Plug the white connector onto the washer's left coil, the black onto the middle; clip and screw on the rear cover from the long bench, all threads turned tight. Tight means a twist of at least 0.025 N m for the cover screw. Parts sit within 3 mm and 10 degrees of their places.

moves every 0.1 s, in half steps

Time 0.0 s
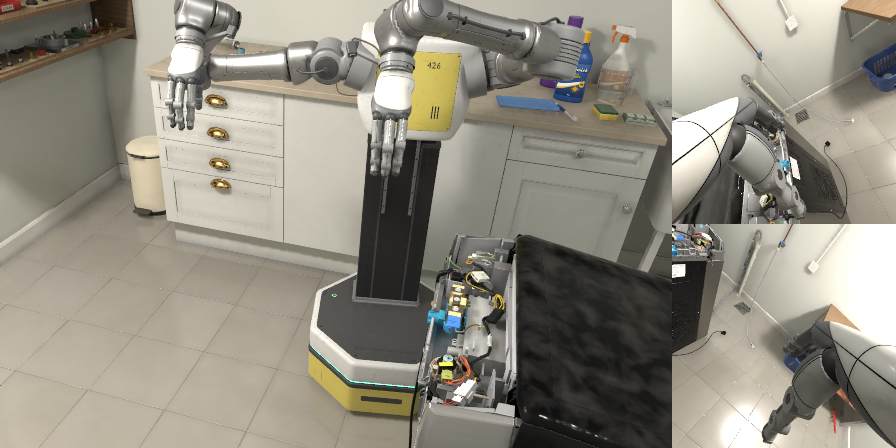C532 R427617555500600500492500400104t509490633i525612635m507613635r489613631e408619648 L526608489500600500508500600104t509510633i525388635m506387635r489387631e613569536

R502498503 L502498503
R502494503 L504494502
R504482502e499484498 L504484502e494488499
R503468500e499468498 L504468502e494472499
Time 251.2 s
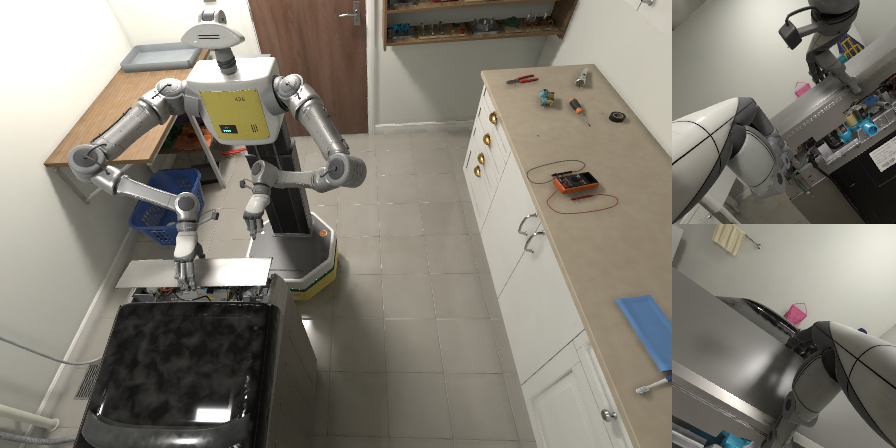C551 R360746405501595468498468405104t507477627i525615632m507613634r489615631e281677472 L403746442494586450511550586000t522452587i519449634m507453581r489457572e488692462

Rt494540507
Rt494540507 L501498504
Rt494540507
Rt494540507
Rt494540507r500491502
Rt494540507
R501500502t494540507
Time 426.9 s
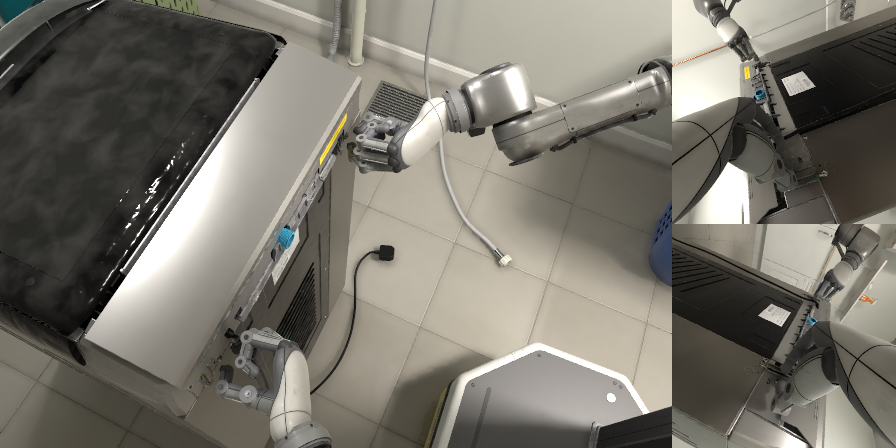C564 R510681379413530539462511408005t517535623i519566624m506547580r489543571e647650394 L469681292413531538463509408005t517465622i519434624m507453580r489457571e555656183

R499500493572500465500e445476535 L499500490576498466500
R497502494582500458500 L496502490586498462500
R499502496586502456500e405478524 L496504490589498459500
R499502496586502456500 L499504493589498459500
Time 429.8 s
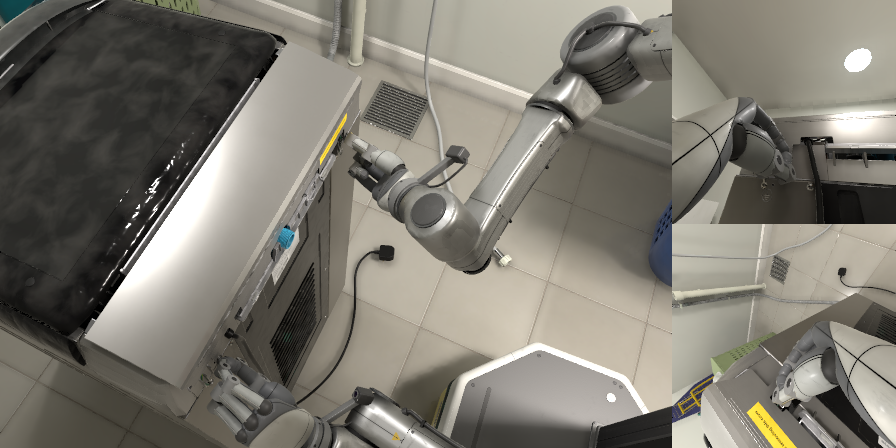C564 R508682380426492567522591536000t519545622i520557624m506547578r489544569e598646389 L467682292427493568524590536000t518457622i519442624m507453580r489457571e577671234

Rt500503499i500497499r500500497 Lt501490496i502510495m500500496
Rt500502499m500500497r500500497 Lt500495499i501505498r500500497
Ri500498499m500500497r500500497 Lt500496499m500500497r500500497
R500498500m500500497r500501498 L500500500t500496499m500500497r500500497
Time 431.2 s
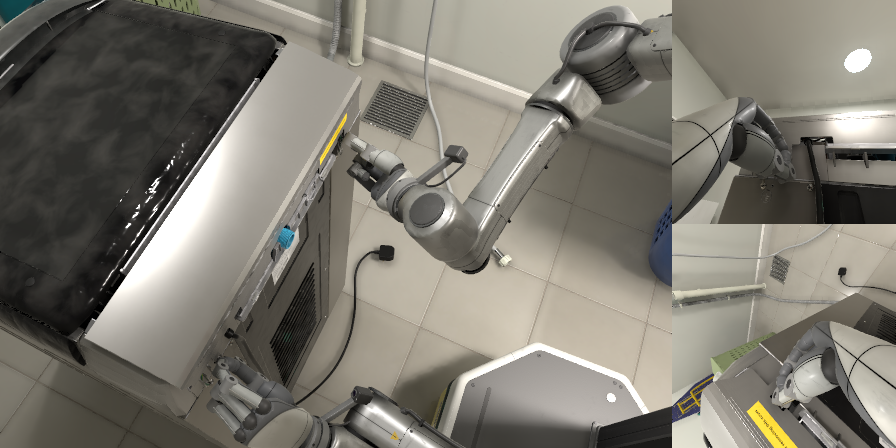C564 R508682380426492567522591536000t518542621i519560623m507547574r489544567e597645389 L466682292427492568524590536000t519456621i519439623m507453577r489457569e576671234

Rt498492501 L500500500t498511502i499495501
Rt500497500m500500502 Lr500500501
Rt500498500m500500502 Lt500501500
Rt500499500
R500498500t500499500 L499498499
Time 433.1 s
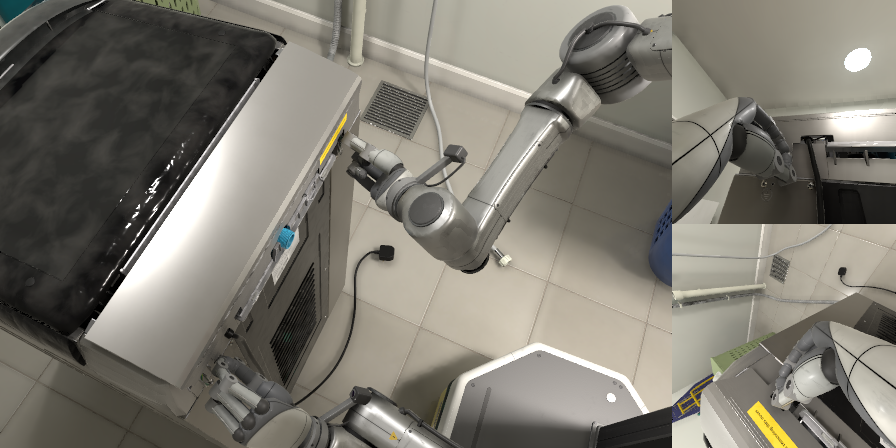C564 R508682380426492567522591535000t518542623i519559624m507547579r489544570e597645389 L466682292427493568524591535000t518459622i520442623m506453576r489457568e576671234

R499496499474500514500t501508497i502491496m500500498 L500494500474500514500t505467480m500500497r500500497
R497494500467500515500t501509497m500500498r500500498 L499494501467500518500t504468481i506528478m500500497r500500497
R499494501466498517500t501510496i502490495m500500498 L499494501466500517500t504470483i506525481m500500497r500499497
R499494501466498517500 L499492501466500517500t504469483i505522484m500500497r500499497
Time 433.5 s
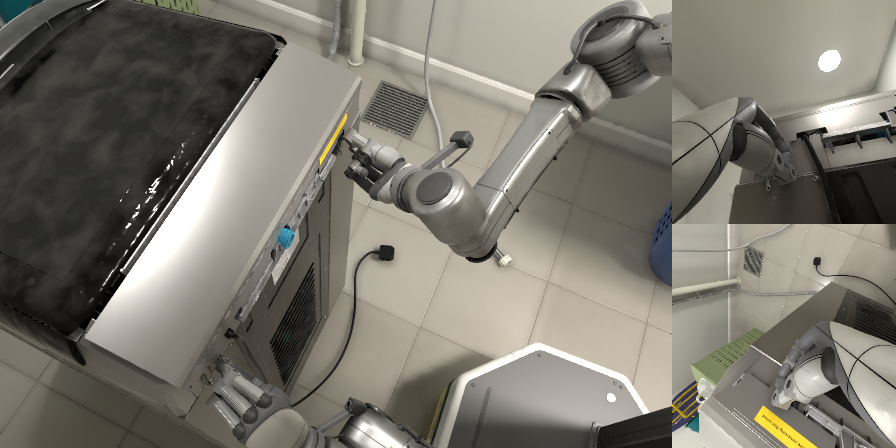C564 R508682380427499568512598515000t518542623i520558625m507547576r489544567e603645392 L466683292427501568515598515000t518457622i521447621m507453573r489456565e575671229

R499494501466500517500t501511496i501488494 L499490501467502518500t504469483i505522483m500500497r500499497
R499494501466500517500t501512495i501488493m500500499r500500499 L499490501467502518500t504468482i505523482m500500497r500499498
R499494501466500517500t501513495i501487493 L497490503466500517500t504468481m500499498r500499498
R499494501466500517500t502514494i502486492 L497490503466500517500t505467481i506524481m500499498r500499499
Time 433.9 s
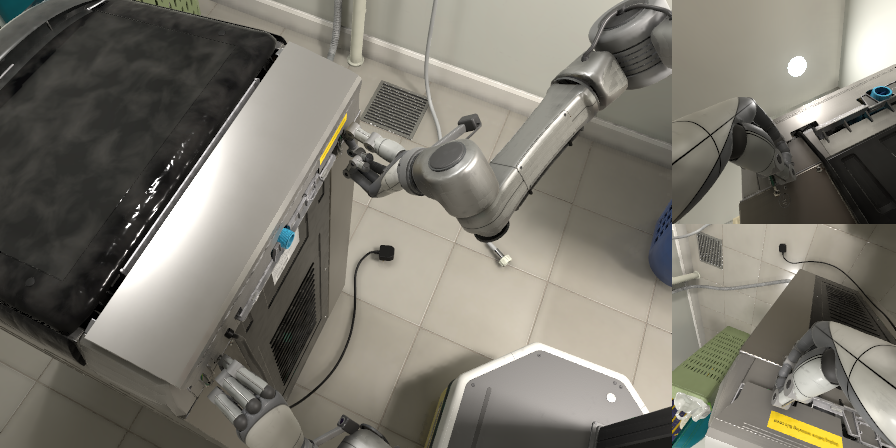C564 R508682380426507567501600491000t518542623i519558625m507547575r489544567e609645396 L466682292426509567503599490000t518457622i521447621m507453569r489455562e574671222

R499494501466500517500 L499490504467500518500t504467481r500499499
R497496503466500517500t502515493i503485491m500500499r500501499 L499490504467500518500t504467481m500499499r500499499
R500496506466500517500t502515493i498484490 L499490504466500517500t504469482i505523482
R501496504466498517500t502516493 L499490504465502518500t504472485i505520485
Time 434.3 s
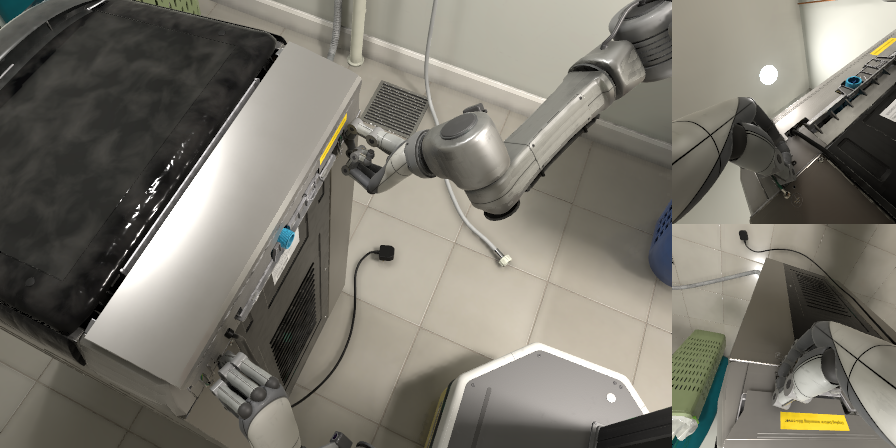C564 R508682380425515565490594466000t518542623i519558624m507547574r489545566e617645399 L466682292425517564492594466000t518457622i520448621m507451568r489454560e573671215

R497496503466498517500t503518492m500500499 L499492504465502518500t503475488i504517488m500500501r500500501
R497496503466500517500t503518492i504483490r500500499 L499492504467500518500t502478490i503514490
R497496503466500517500t503519491i504482489 L499492504467500518500t502482492i502511493m500501502r500501502
R499496504466500517500t503520491i504481489 L500492506466500517500t502485495i502508496m500501503r500501502
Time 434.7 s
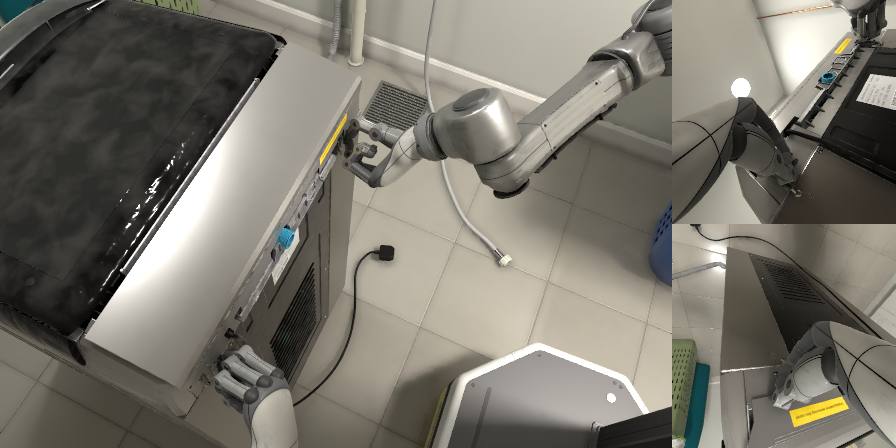C564 R508682380423522560480581445000t518542623i519558624m507547573r489545565e625644401 L466682292422522559481581444000t518457622i521447621m507452569r489454561e572670209

R499496504465500518500t503521490i504481488m500501499 L500492506466502517500t501489497i501504498m500501503r500501503
R499496504465500518500t503521490i504480488r500500499 L500494506467502515500t501490496m500500503r500501503
R499496504466500517500t503522489i504479487 L499494507466500517500t501488495i501505497m500500503
R499498504466500517500t503523489i504479486m500500499 L500496506466500517500t501487495i500506497r500501502
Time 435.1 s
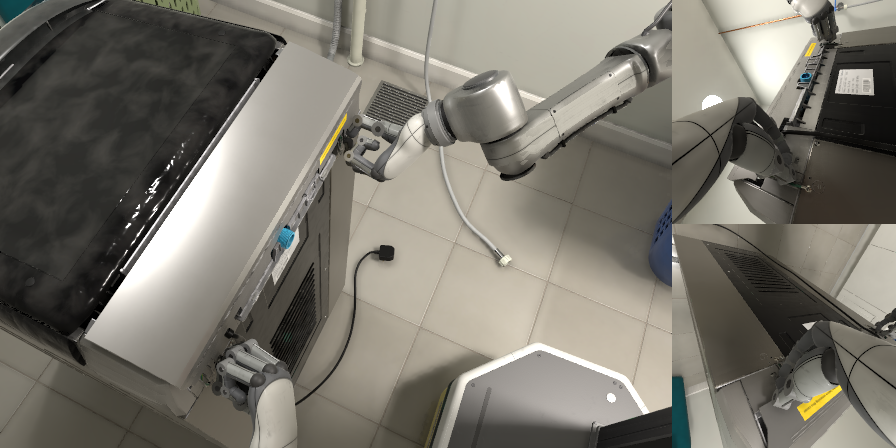C564 R508682380420526554471562427000t518542623i520558625m507548572r489545564e633645401 L466682292420528553473562426000t518458623i521447621m507452573r489455565e569668201

R499498504466500517500t503524488i504478485 L500496506467502518500t502486495i501507497r500500501
R499498504466500517500t504525488 L500496506467502518500t502486494
R499498504466500517500t504525487i505477484m500500499 L500496506466500517500t502485494i502508496
R497498503466500517500t504526487i505476484r500501499 L500496506467500515500t502484493i500509495
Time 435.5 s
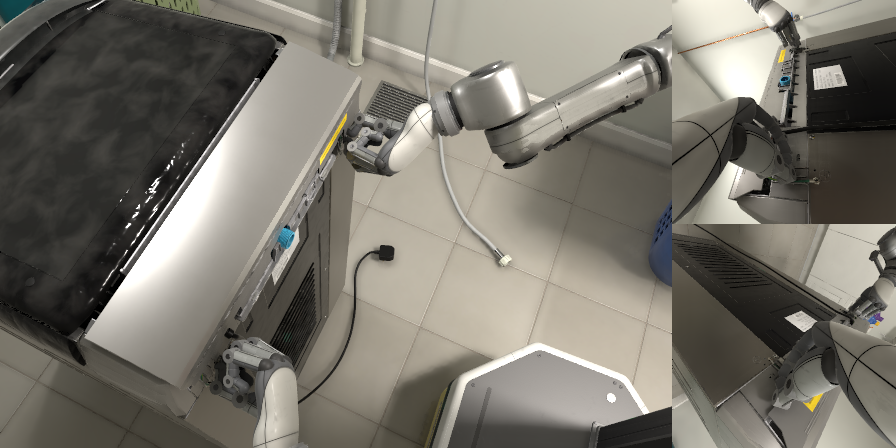C564 R508681380416529547465538414000t518542623i520558625m507548571r489545564e640647399 L466681292416530546467538414000t518458623i523448621m507453574r489455566e565665194

R497498503466500517500t504526486i505476483 L500498508467502515500t502484493
R499498504466500517500t504527486 L501498507466502517500t502483493r500500499
R499498504467500515500t504528485i506475482m500500499 L500496506467500515500t502482492i499509495m500500499
R497498503479500510500t505529484r500500499 L500496506479500510500t502481492i499510494
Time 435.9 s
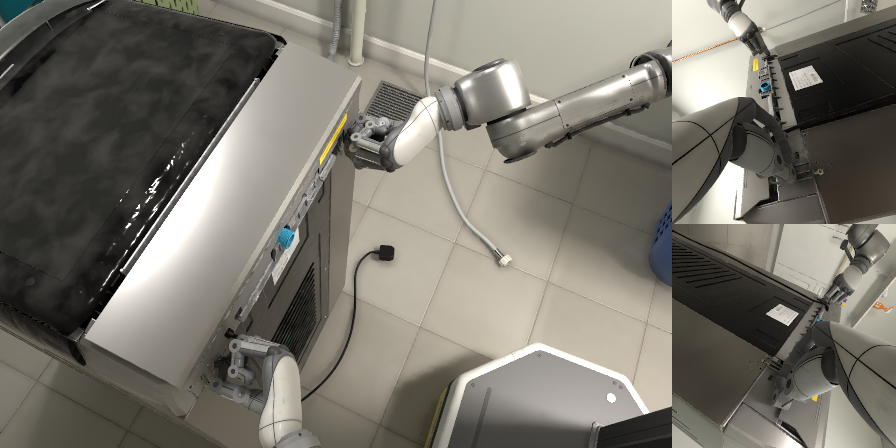C564 R508681380413530539463512408000t518541623i519558625m507548571r489546563e645649396 L466682292413530538464513408000t518458623i522448621m507453574r489455565e555658186

Rt504529484i506474481 Lt502480491i500512493
Rt504530483i506473480 Lt502479490
Rt505531483m500500499 Lt502479490i502513492
Rt504524488i505478485 Lt503479490r500500499
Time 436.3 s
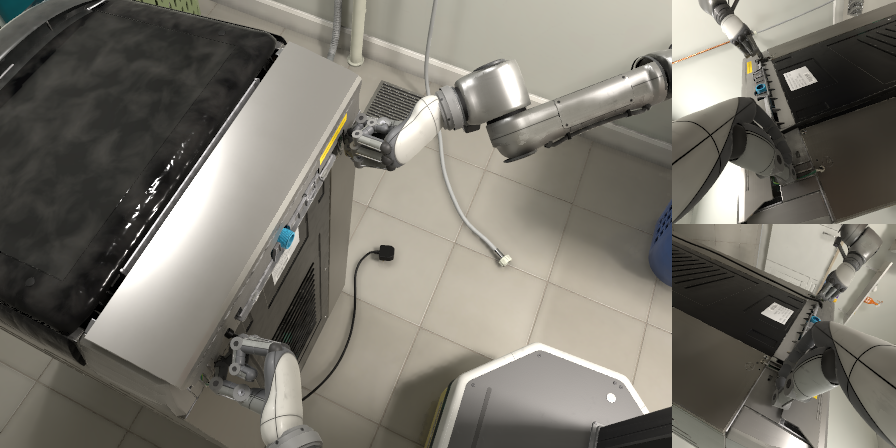C564 R508681380412530538463508408000t518542623i519558625m507548570r489546562e645649396 L466681292412530537464509407000t518458623i521447621m507453573r489455565e553656184

R499498501494502503500t501509497i501492496m500501500 L501498504496502501500t502485493i501508495m500500501r500500501
R500498500490502504500t500499500i499500500m500500501 L503498503491502506500t500497497i499496500m500501504r500501504
R503498500489500506500i500501500 L504498501490500507500t499506499i498488502m500502505r500501506
R504498499491500506500t500498500i500502500 L507498501490500504500t499507500i498487503r500501505
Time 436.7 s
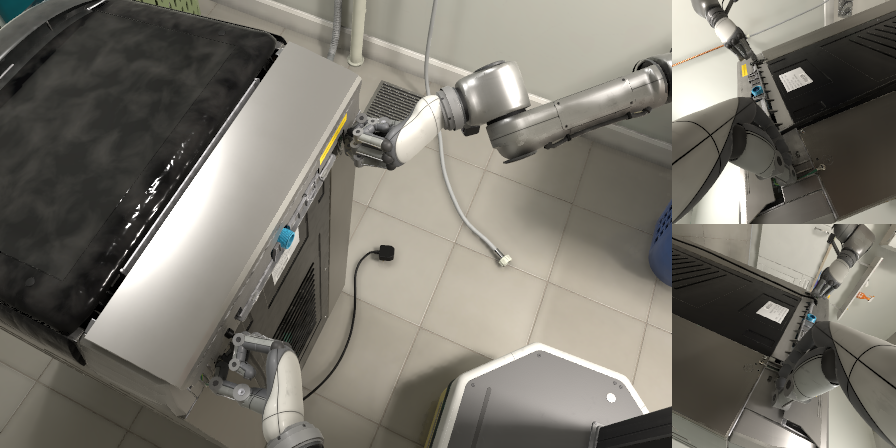C564 R508681380412530537462501408000t518541623i519558625m507548570r489546562e646650394 L467681293411529536463502407000t518460621i520442621m507454577r489456569e551654183

R513498496494500503500 L514498497m500500502r500500503
R517498492504500499500t499497500i499504500m500500501r500499502 L518498493504500499500i499491502m500499502
R513500490533500485500t499494499i499507499m500500502r500498505 L516496496533500485500i499492502
R504500493562500469500t499496499r500498507 L507498496564502468500i499498501m500499502
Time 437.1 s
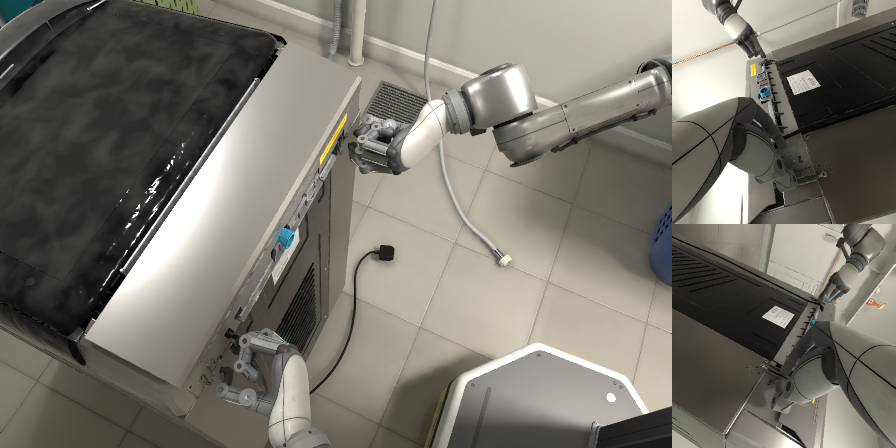C564 R510682379414530541463517409003t517536623i519564624m507548572r489544565e647650394 L469681292414531540463518409006t517465622i518432624m507453579r489456571e555657183

R499500496579500461500m500497505r500499506e439474535 L499500490579500461500i500501500
R497500494582500461500m499500507r500500504 L496502490584498462500
R497500494582500461500m499500507 L497504492584498462500i500502499
R499500496584502459500m500500502r500500501 L499504493585498461500
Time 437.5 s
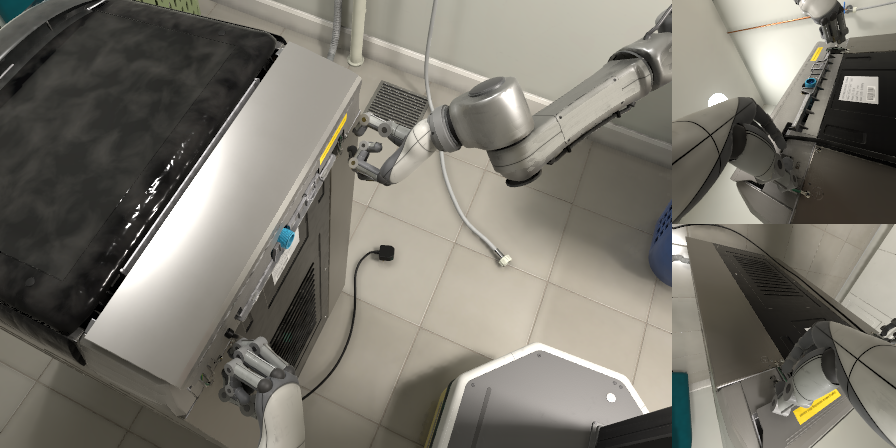C564 R510682379421522557476574438005t517535622i518567624m507547579r489544570e633646400 L469681291422525558477575437005t517465622i518433624m507453580r489456571e572669202

R501502496584502459500m500500502r500500501 L499502493584498459500
R500504494581502459500 L500502494582498461500
R500504494581502459500 L500504497582498461500
R499504496584502459500 L500504500584498459500
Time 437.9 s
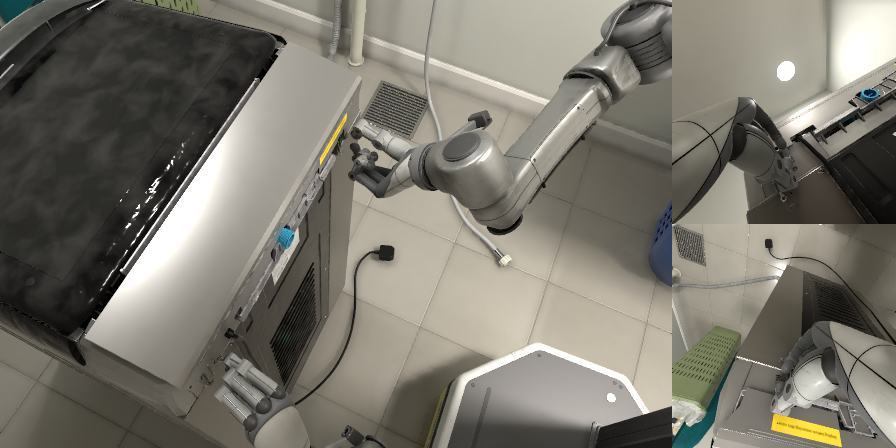C564 R510682379426506567501600492005t517535622i518567624m507547580r489544571e613645397 L469682291427508568503600492005t517465622i518434624m507453580r489456571e576671219

R500506497584502459500 L500504500584498459500
R501504499578502462500 L501506499578500462500
R501502499550502476500 L501502499550500476500
L501498501518498490500
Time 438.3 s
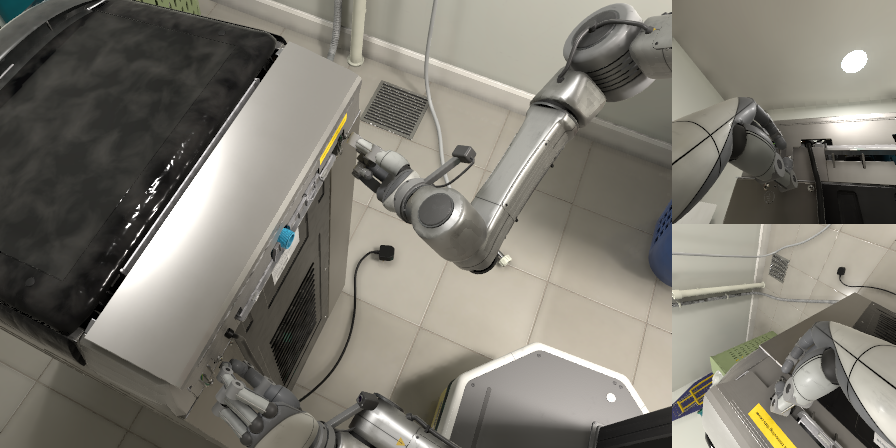C564 R510682379426491566521591536005t517535622i518567624m507547580r489544571e599645390 L468682291427493568524591535005t517465622i518434624m507453580r489456571e578671232

R497500500 L497498503
R493500501 L493498504
R493500501 L492498503
R496500501
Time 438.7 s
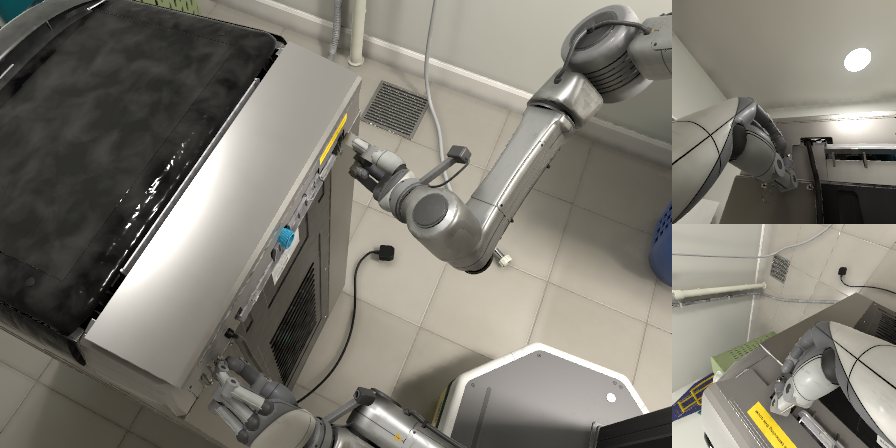C564 R509682379426491567522591536005t517535622i518567624m507547580r489544571e598645389 L467682292427493568524590535005t517465622i518434624m507453580r489456571e577671234

L497498500
hold
R501498499
hold
hold
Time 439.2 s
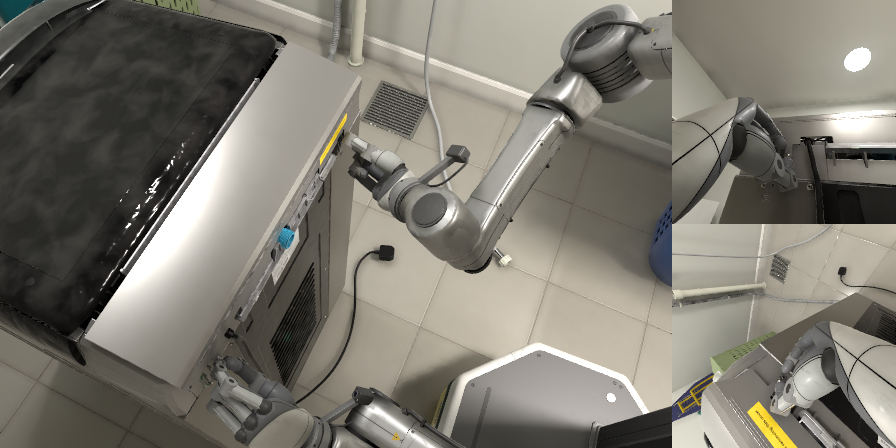C564 R508682380426491567522591536005t517535622i518567624m507547580r489544571e598645389 L467682292427493568524590535005t517465622i518434624m507453580r489456571e577671234

R497498500501502499500 L500498500499502496500
R496498501 L500496500497504494500
R496498501 L499496499497504494500
L499498499
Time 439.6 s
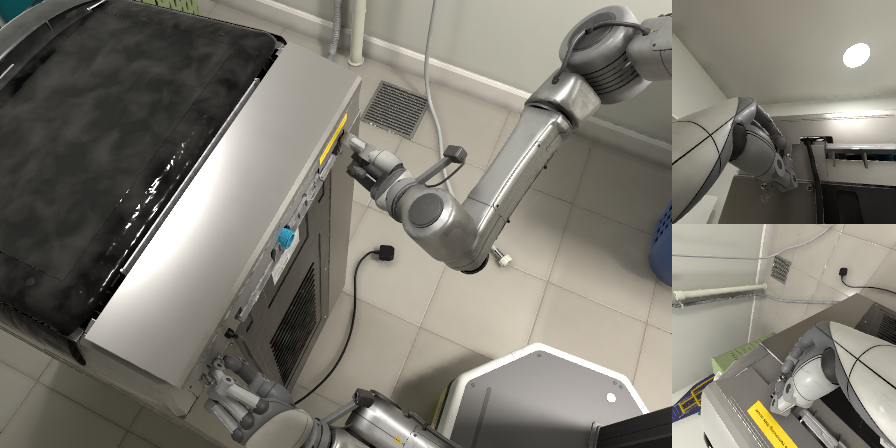C564 R508682380426491567523590536005t517536622i518567624m507547580r489544571e597645389 L466682292428497570528590533005t517465622i518434623m507453580r489456571e578671233

hold
Rt500500501
Ri500498500 L500500500t500498500i500501500
Rt501504501i501495500 Lt501495500i501504500
Lt501495500
Rt501504500i501495500 Lt501495500i500504501
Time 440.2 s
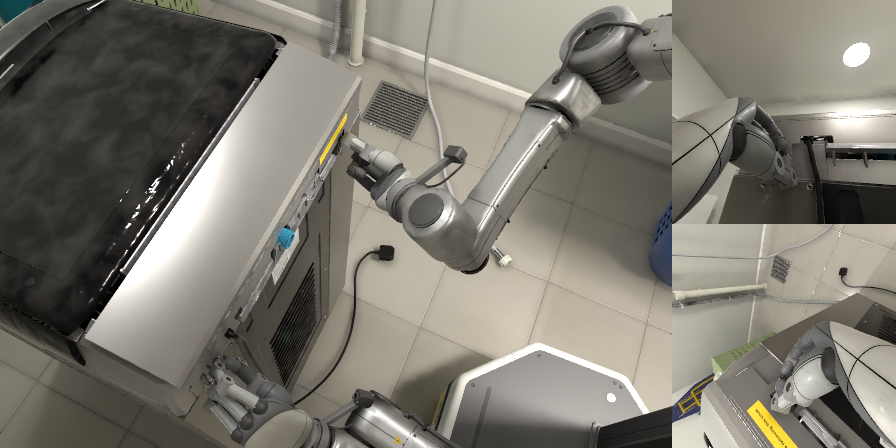C564 R508682380426491567522590536000t518538622i519563624m507547580r489544571e597645389 L466682292428497569528590533000t518461622i519437623m507453580r489456571e578671233

Rt501505500i500495500 Lt501495500i500504501
Ri500495500 Lt501495500i500504501
Rt500504501i500495500 Lt500500499i500505500
Rt500503499i500497498 Lt500498499i500501500
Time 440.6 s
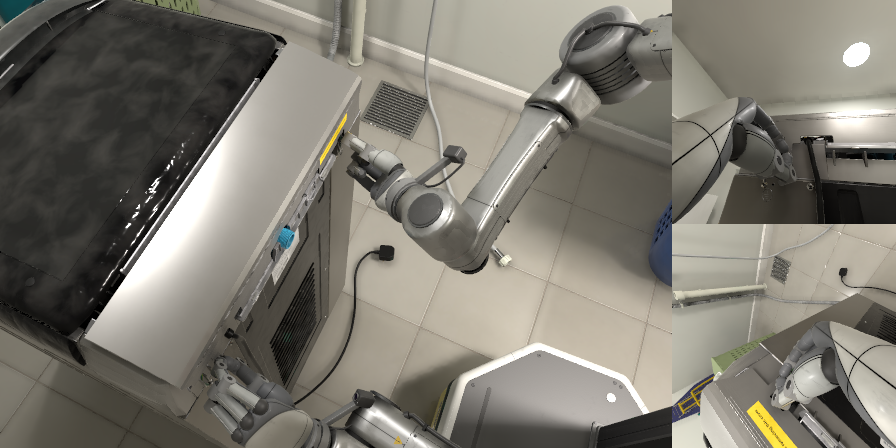C564 R508682380426492567523590536000t518541623i519560625m507547580r489544571e597645389 L466682292428497569528590533000t518459623i519441624m507453580r489456571e578671233

Rt502515493i503485491m500500498r500500498 Lt501489496i501508496m500500499r500500499
Rt503526485i506476482m500500496r500500497 Lt503478490i504518488m500500497r500500497
R499498501499500501500t504532481i507470477r500500497 L500498500499500501500t504468482i506526479m500500496
R499498501490500504500t504532481m500500497r500500497 L499496501490500507500t505466480i507529477r500500497
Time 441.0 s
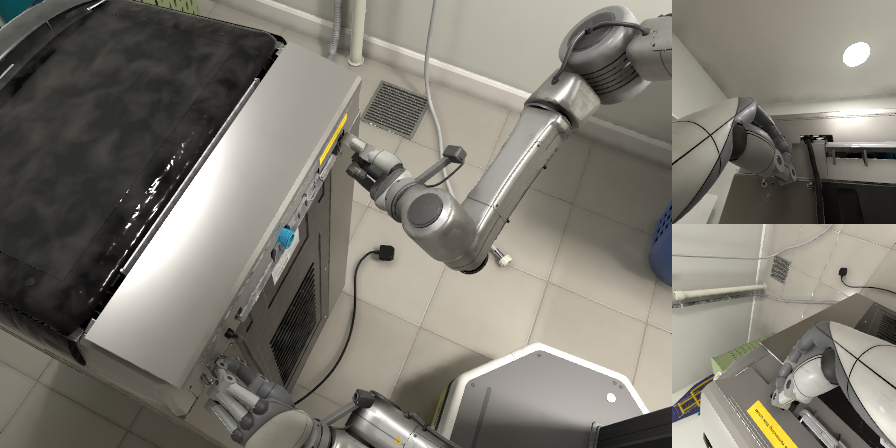C564 R508682380427492567522591536000t518542622i519559624m507547576r489544569e597645389 L466683292428497569528590533000t518458623i519442624m507453578r489456569e578671233

R499496501482500510500t504533480i507470476m500500497r500500497 L499494501482500510500t505466479i507529476m500500497r500500497
R496496501476500513500t504532480m500500497r500500497 L499494501476500513500t505466480m500500497r500500497
R496496501476500513500t504532481m500500497r500501497 L497494503476500513500t504469482i506526480m500500497r500500497
R497498503483500508500t504532481m500500497r500501497 L496492501486500508500t504469482i505523483m500500497r500499497
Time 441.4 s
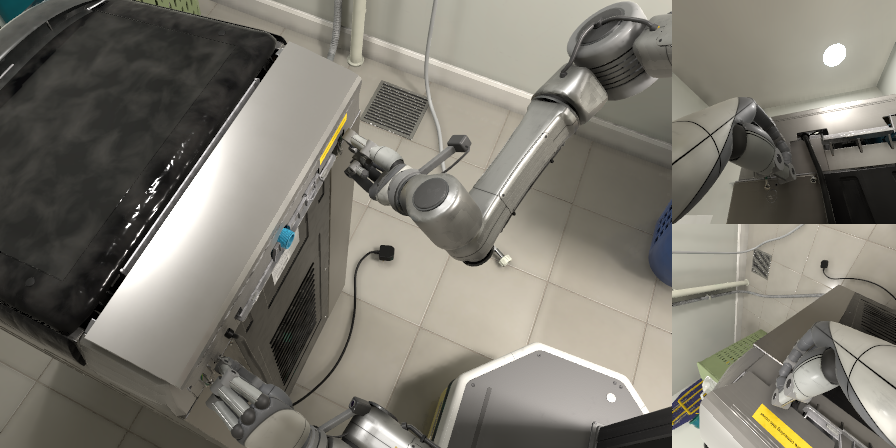C564 R508682380427497568516596522000t518542622i520559624m507547573r489544565e600645391 L466683292428503569521596518000t519456622i520446621m507453574r489456565e576671229

R497498503t504532481m500500497r500501497 Lt504468482m500500497r500499497
Rt504532481m500500497r500501497 Lt504467481i505523482m500500497r500499497
Rt504532481m500501497 Lt505467481i506524481m500500497r500499498
R497498503499500501500t504532481r500501498 Lt504468482
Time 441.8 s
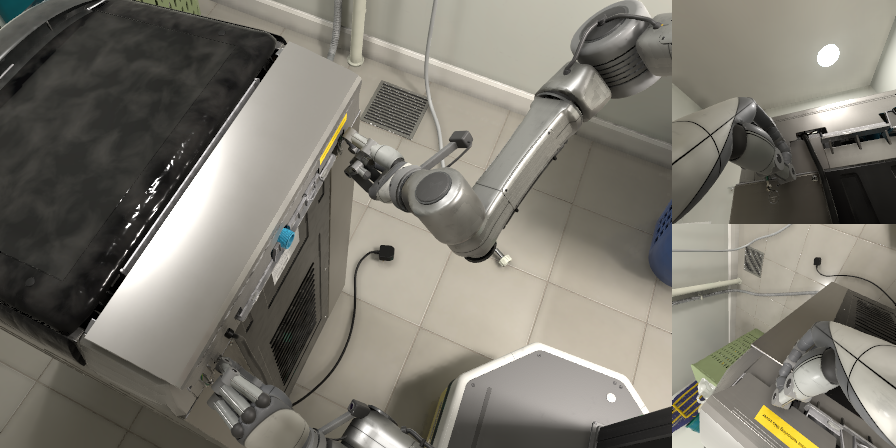C564 R508682380427498568514597519000t518542622i520559624m507547569r489545561e601645391 L466683292428504569520597516000t518457622i520447621m507453570r489455562e576671228

R497498503489500506500t504532481m500501499r500501499 L500492500500500503500t503475487i504516488m500500501r500500502
R497498503477500511500t504532481m500501499 L503494500501500504500t500493496i500501498m499500505r500501506
R497496503473500513500t504532481 L504494499t499506500i498489502m499502507r500503508
R497496503472500514500t505533480 L506494497t499508500i498487502m499500508r500502507
